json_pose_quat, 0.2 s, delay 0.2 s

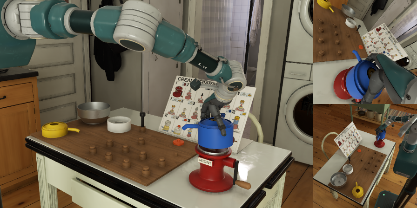R 399 -570 975, 2 2 -100, 74 68 3, 96, tips -7 -18 116, 23 104 120, 3 110 119, -15 108 117, -31 125 83. Camera -517 -962 1329, 80 53 -27, 56 -83 2
{"arm": {"position": [0.399, -0.570, 0.975], "rotation": [0.004, 0.402, 0.916, 0.012], "gripper": 0.096, "thumb": [-0.007, -0.018, 0.116], "index": [0.023, 0.104, 0.120], "middle": [0.003, 0.110, 0.119], "ring": [-0.015, 0.108, 0.117], "little": [-0.031, 0.125, 0.083]}}

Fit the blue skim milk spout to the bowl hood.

{"arm": {"gripper": 0.095, "thumb": [-0.007, -0.005, 0.119], "index": [0.022, 0.099, 0.121], "middle": [0.003, 0.104, 0.120], "ring": [-0.014, 0.099, 0.118]}}
